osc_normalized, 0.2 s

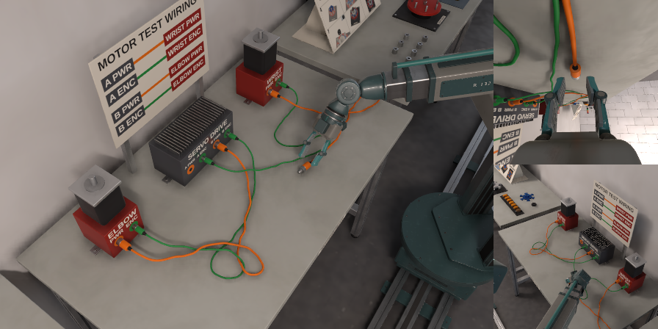R 678 52 45, 47 41 -78, -66 75 0, 37. Base. Camera 920 973 1152, -3 -63 -77, -100 6 0

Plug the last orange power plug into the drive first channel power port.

[0.016, 0.015, -0.068, 0.001, 0.000, -0.007, 0.23, 0.000, 0.000, 0.000]
